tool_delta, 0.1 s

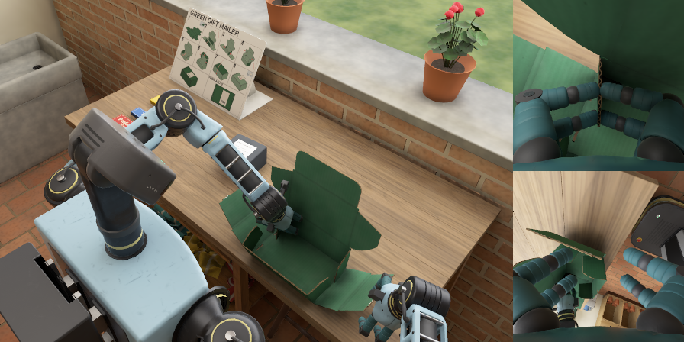R 254 908 512, -15 90 42, -47 31 -83, 54, tips 19 -35 118, 19 35 118, -19 35 118, -19 -35 118. L 66 996 836, 18 87 46, 93 1 -37, 0, tips 19 8 105, 19 -5 105, -19 -6 105, -19 7 105. Base. Camera 1045, 0 69 72, 100 0 0

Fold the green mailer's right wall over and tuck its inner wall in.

R519515509499489522508t500496504i500504505m500504505r500496505 L500500503501500500501t500496498i500509492m500509494r500490493 B500500500
